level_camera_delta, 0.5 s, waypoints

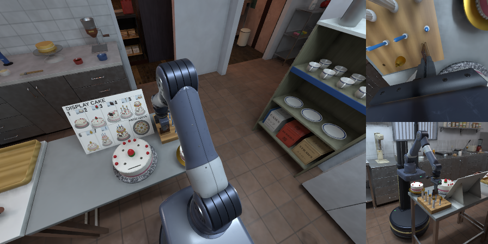R -115 686 535, 0 100 0, 36 0 -93, 3. Base. Camera 779, 0 76 65, 100 0 0

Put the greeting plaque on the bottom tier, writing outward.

R469429440495499503497 B500500500
